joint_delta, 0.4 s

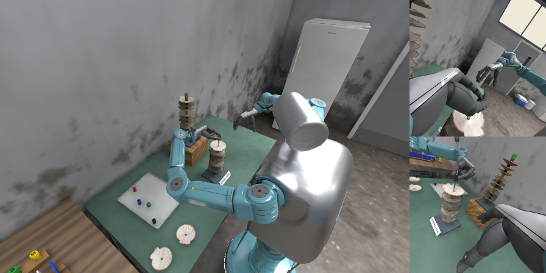R joints 105 81 -87 122 106 -57 11, 431 -253 267, -17 25 -95, 83 55 0, 96, tips 15 -13 123, 24 106 124, 7 106 125. L joints 80 24 -66 75 138 -66 6, 470 -32 312, -79 -53 -31, -55 83 -1, 4, tips 15 -33 124, 16 -60 125, 7 -45 63. Torso joints 248. Base. Camera 5 625 930, 51 -60 -61, -74 -67 4

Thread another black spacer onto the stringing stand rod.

R500500500500501500500500t500500500i500500500m500500500 L464494482477499503444496t500497499i500503499m500500500 B500500500
